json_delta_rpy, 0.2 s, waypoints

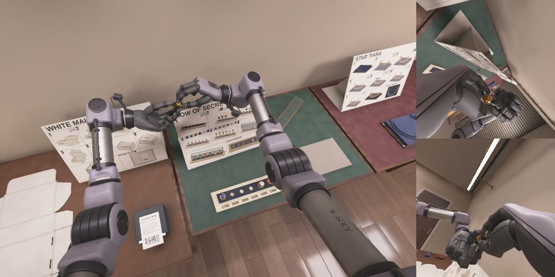R 659 -61 379, 2 93 -38, 23 36 90, 12, tips 15 33 124, 22 61 125, 5 59 125, -12 44 55, -28 41 51. L 659 -31 368, -3 -92 39, 0 39 92, 23, tips 15 -28 125, 22 -67 125, 5 -65 126, -11 -40 66, -27 -38 59. Base. Head -17 60. Camera 223 -20 877, 47 -15 -87, -30 -96 0

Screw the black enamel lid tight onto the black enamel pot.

{"right": {"position": {"x": 0.1, "y": -0.1, "z": 0.1}, "rotation": {"roll": -0.3, "pitch": 0.6, "yaw": -1.0}, "grip": 0.00, "thumb": {"thumb_x": 1.0, "thumb_y": 11.0, "thumb_z": -3.0}, "index": {"index_x": -1.0, "index_y": -7.8, "index_z": -2.4}, "middle": {"middle_x": 0.0, "middle_y": -3.5, "middle_z": -1.7}, "ring": {"ring_x": 0.1, "ring_y": 0.0, "ring_z": -0.1}, "little": {"little_x": 0.0, "little_y": 0.0, "little_z": 0.1}}, "left": {"position": {"x": 1.4, "y": 0.7, "z": -1.5}, "rotation": {"roll": 0.3, "pitch": -0.6, "yaw": 0.5}, "grip": 0.16, "thumb": {"thumb_x": 0.0, "thumb_y": -3.3, "thumb_z": 0.0}, "index": {"index_x": 0.0, "index_y": 5.0, "index_z": 0.0}, "middle": {"middle_x": 0.0, "middle_y": 3.1, "middle_z": -0.1}, "ring": {"ring_x": -0.2, "ring_y": -0.5, "ring_z": -0.4}, "little": {"little_x": -0.2, "little_y": 0.1, "little_z": 0.1}}, "base": {"forward": 0.0, "left": -0.1, "turn_left": 0.0}}
